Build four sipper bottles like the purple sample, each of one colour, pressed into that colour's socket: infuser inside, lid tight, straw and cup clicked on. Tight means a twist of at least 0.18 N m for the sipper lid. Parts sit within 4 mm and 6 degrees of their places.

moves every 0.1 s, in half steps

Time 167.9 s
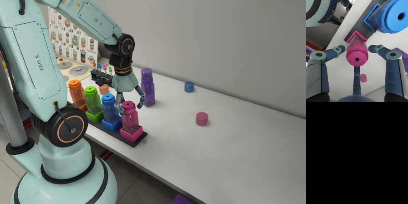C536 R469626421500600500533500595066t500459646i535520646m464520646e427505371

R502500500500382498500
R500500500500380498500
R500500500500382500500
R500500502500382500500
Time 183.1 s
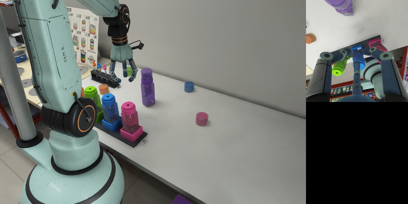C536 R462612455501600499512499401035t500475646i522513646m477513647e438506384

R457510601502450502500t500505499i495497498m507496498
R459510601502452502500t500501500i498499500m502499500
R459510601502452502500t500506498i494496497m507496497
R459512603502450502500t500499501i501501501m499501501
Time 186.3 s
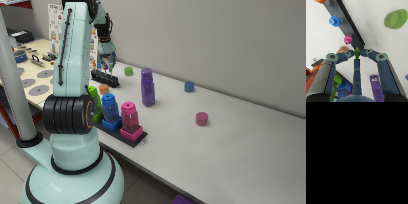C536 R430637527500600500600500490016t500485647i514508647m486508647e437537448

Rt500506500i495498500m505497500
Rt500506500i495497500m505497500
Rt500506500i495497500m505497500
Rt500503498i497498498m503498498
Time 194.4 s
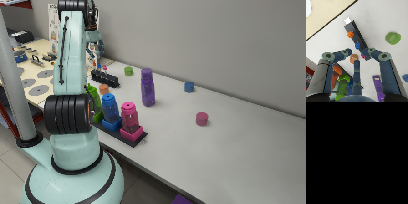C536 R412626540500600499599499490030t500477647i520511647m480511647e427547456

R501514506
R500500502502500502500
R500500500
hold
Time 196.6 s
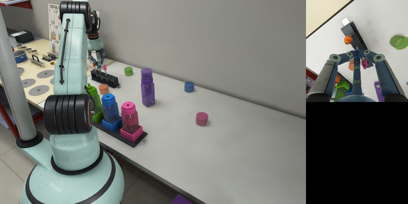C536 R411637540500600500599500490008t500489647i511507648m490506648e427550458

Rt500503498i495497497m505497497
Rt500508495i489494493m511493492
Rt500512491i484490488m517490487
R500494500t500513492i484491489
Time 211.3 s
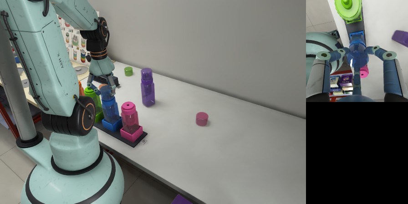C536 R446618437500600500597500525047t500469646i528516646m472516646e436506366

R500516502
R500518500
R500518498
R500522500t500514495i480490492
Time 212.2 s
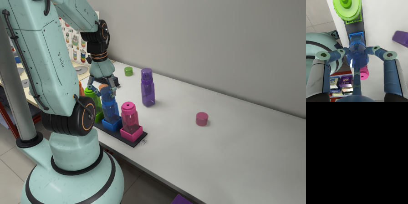C536 R446619437500600500597500525048t500469646i528516645m472516645e436506367

R500494500
R500496500
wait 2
R500500500t500507498i490494497m510494497
Rt500500499i499500500m501500500
R500476500t500498500i502501500m498501500
R500448500t500496500i503502500m497502500
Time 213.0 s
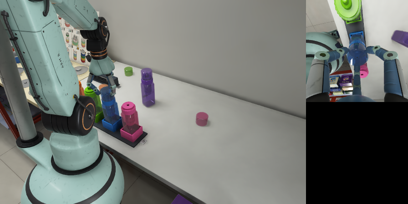C536 R446616438500600500597500525052t500467646i530517646m470517646e436506366

R500438500t500492500i506504500m494503500
R498452498i505503500m495503500
R498476500
R500492502
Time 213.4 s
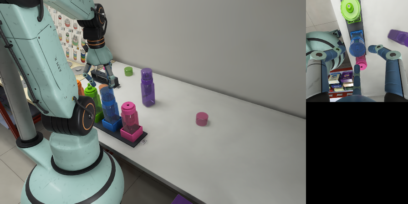C536 R446607437500600500597500524065t500460646i535520646m465520646e435507359

Rt500499501i500501501
hold
hold
B499503499
B498507497
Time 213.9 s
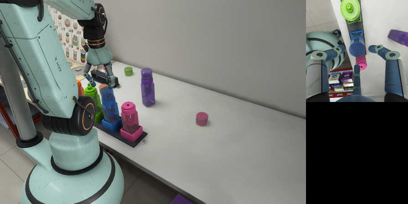C536 R445607438500600500597500524066t500459647i535520647m465520646e434507359

B497512495
B495517493
B494522491
B493526489
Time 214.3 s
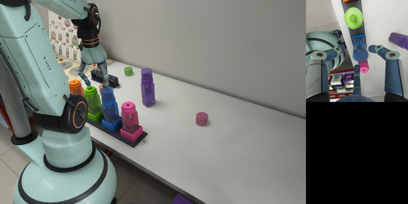C536 R439607440500600500598500522066t500459647i535520647m465520646e427507362

B493529487
B492531486
B491534485
B491536485
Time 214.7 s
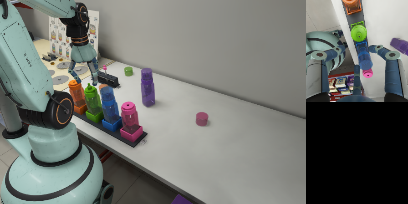C536 R428607445500600500598500518066t500459647i535520647m465520646e413507367

B491537485
B491536485
B490536484
B491535484
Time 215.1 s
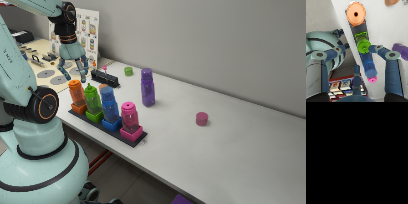C536 R415607452500600500599500513066t500459647i535520647m465520646e397507375

B491533486
B492531487
B493528488
B494524489
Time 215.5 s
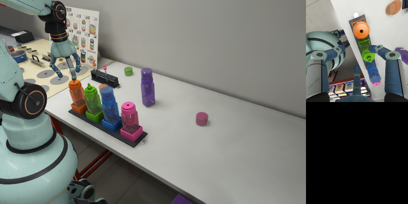C536 R405607458500600500600500509066t500459647i535520647m465520646e383507381

B495520492
B496515494
B497510495
B498505497
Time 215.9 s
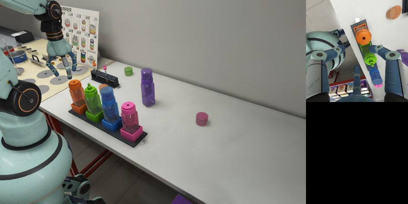C536 R400607461500600500600500507066t500459647i535520647m465520646e377507385

hold
hold
hold
hold
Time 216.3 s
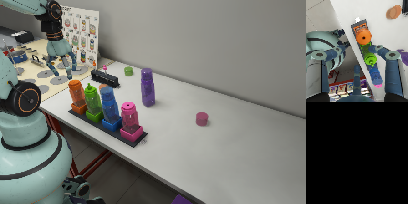C536 R401607460500600500600500507066t500459647i535520647m465520646e376507385

hold
R500488522500514500500t500512500i489494500m510494501
R501478548500528500500
R504486574500534500500t500513500i489493500m510494500
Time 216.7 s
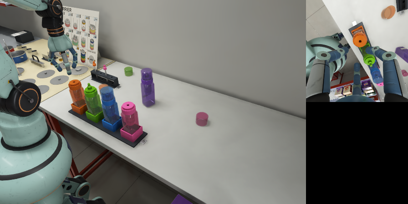C536 R401604467500600500600500493046t500469647i527516647m473516647e378506389

R505500594500536500500t500503499i497498499m503498499
R505512602500536500500t500508497i491494496m509495496
R505516602500536500500t500505500i496498500m505497500
R503518602502536500500t500503501m503498501
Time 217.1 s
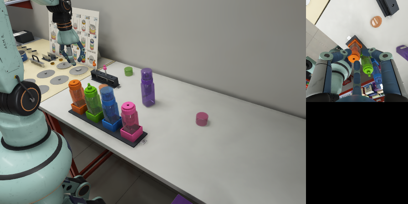C536 R401607489500600499594500467031t500477646i520511646m480512646e386506410

R503520600502534500500t500498501i501501501m498501501
R503522602502536500500t500506498i491495497m508495497
R505522600502536500500t500501500i500499500m501500500
R505522600502536500500i501500501
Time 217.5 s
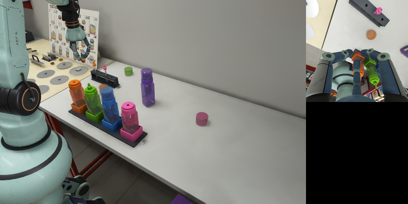C536 R402612511500600499582499442025t500479646i517510645m482510645e390510431

R505524600502536500500
R505528600502536500500
R505530600502534500500i501501500
R505532598502534500500
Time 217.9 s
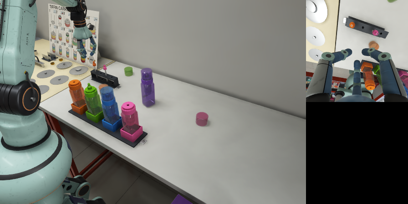C536 R402618533500600499563499423030t500477646i520511647m480512646e392520452

R504536592502536500500
R503542576502536500500
R502542552502532500500
R503528526502520498500
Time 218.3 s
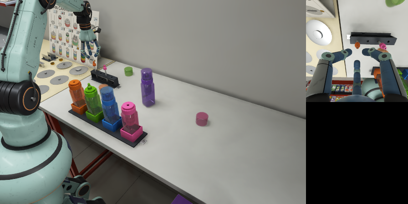C536 R402626548500600499542499409030t500477646i520512647m480512646e394531467

R501508508
R500500500502502500500
hold
R502504500
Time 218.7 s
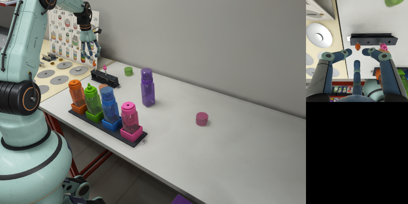C536 R402627548500600500541500409030t500477646i520512647m480512646e394532467

R502520500
R502540500
R502546500
R502540500
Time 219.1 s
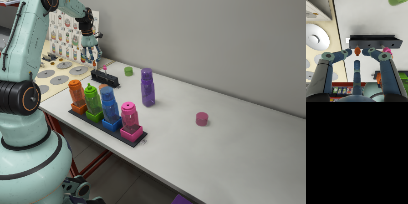C536 R403635548500600500541500409030t500477646i520512647m480512646e394534470

R500524500
hold
hold
hold
Rt500505500i496498500m504498500
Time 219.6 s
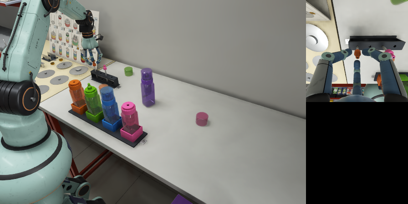C536 R403637548500600500541500409030t500477646i520512647m480512646e394535470

hold
Rt500505500i496498500m504497500
Rt500505500i496497500m504497500
Rt500505500i496497500m504497500
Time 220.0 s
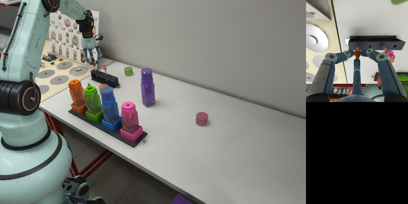C536 R403637548500600500541500409018t500484647i515509647m485508647e394535470

Rt500505500i496497500m504498500
Rt500505500i495498500m504498500
Rt500505500i495498500m504498500
Rt500505500i495498500m504497500
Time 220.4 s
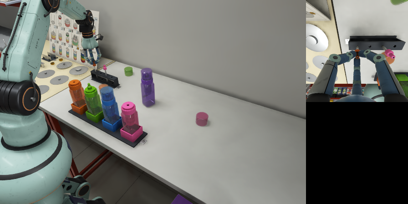C536 R403637548500600500541500409008t500490647i511506647m489506647e394535470

Rt500501499i498499499m501499499
Rt500505497i493495495m507496495
Rt500510494i487492491m513493491
Rt500513493i484490489m517491489
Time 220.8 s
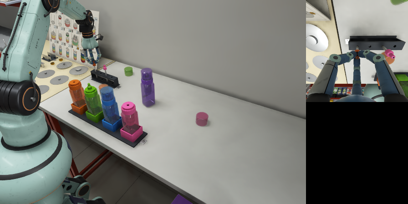C536 R403637548500600500541500409005t500491646i510505646m490505646e394535470

Ri484491490m516492490
R500482500m516492491
R500452500t500511494
R500424498
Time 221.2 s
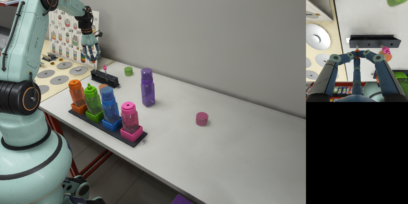C536 R403630548500600500541500409005t500491646i510505646m490505646e394533469

R500408498
R498404486
R498414460
R497426434
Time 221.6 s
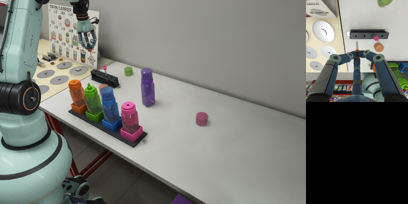C536 R403610542500600500541500409005t500491646i510505646m490505646e393525460

R497440416
R497452406
R497460402
R495466400
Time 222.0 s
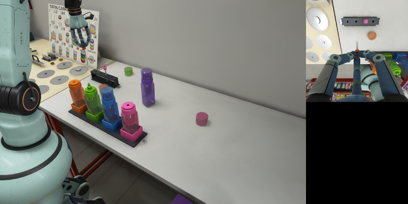C536 R402600522500600501541501409005t500491646i510505646m490505646e391514441

R495472400
R497474398
R497474398
R497476398
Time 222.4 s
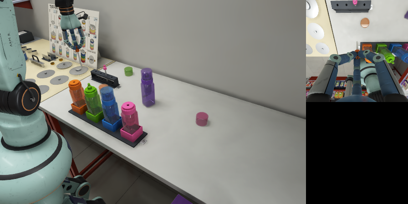C536 R402594500500600501541501409005t500491646i510505646m490505646e388507419

R495480398
R494482396
R496486394i484492490
R496500408
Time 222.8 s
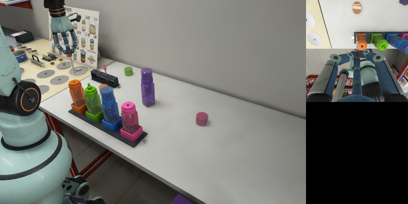C536 R401590477500600501541501409005t500491646i510505646m490505646e382506397

R496516430
R497520458
R500510484
hold
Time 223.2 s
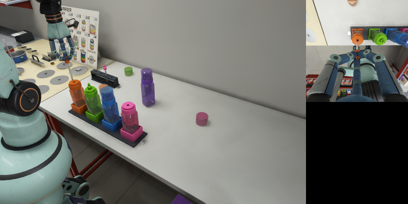C536 R401593470500600500541500409005t500491646i510505646m490505646e379507388

R500500500
hold
R502502502
R505508506498498500500
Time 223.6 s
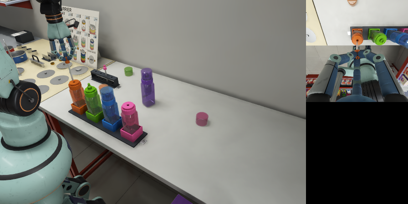C536 R401594470500600500541500409005t500491646i510505646m490505646e379506389

R505514506496498498500
R502520504498500498500
R500516500
R500508498
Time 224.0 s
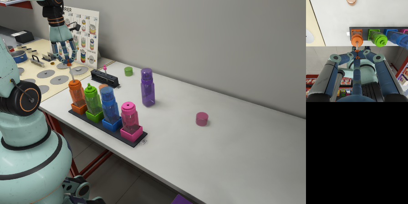C536 R401597470501600498541498409005t500491646i510505646m490505646e380506391

hold
hold
R500532500
R500564500
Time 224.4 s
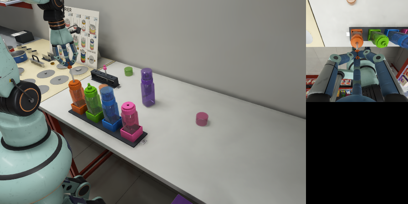C536 R401602470501600498541498409005t500491646i510505646m490505646e380506393

R500576500
R500574500
R500558500
R500540500
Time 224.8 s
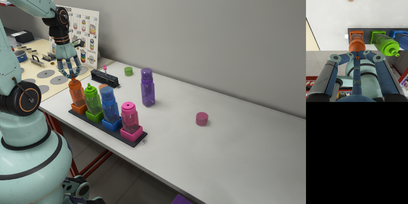C536 R401616470501600498541498409005t500491646i510505646m490505646e383505401

R500528498i484493490
R500524498
R500518500i484491490m516491490
Rt500510495i486492492m514492492
Rt500507497i490494495m510495495
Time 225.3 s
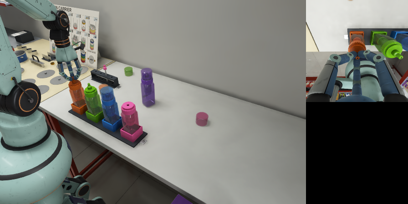C536 R401618470501600498541498409005t500491646i510505645m490505645e383505402

Rt500504498i494497497m506497497
R500514500
R500504500
R500494500
R500492500i493496497m508496497
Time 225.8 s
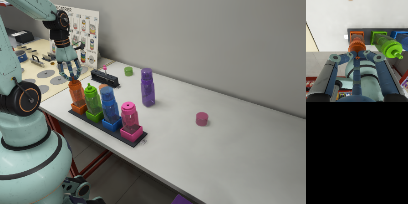C536 R401618470501600498542498409006t500491646i510506646m489506646e383505402

Rt500506497i491495496m509495496
Rt500507497i490494495m511495495
Rt500508496i489494494m511494494
Rt500506497i491495495m509495495
R500500500t500502499i497498499m503498499
Rt500499500i501501500m499501500
R500476502t500496500i503502500m497502500
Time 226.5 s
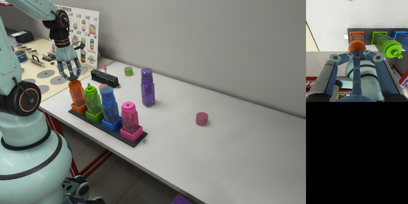C536 R401618470501600498541498409007t500490647i511506647m489506647e383505402

R503454510t500495500i504503500m496503500
R512454537t500488500i509505500m490506500
R521470566m493504500
R530486589
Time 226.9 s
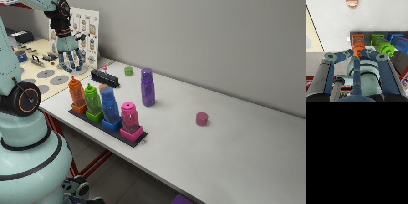C536 R404609478501600498541498409026t500479646i517510647m481510647e384505404

R533498597m499501500
R533506597502500500500
R531510599
R531512597
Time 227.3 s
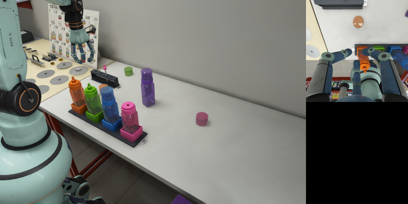C536 R410610500500600498541498409030t500477646i520511647m480511647e390508425

R533516597502500500500
R533520597
R533526597504500500500
R531536593
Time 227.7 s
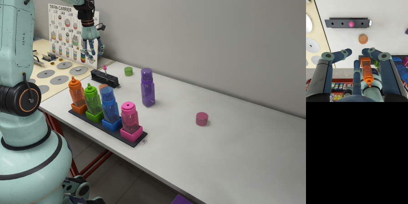C536 R417614521500600499541499409030t500477646i520511647m480511647e396516444

R527548581
R521556558
R512556533
R506536513
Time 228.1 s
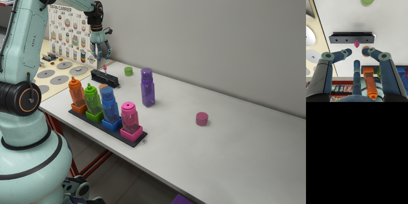C536 R421625534500600499541499409030t500477646i520511647m480511647e400526458

hold
hold
hold
R500522502
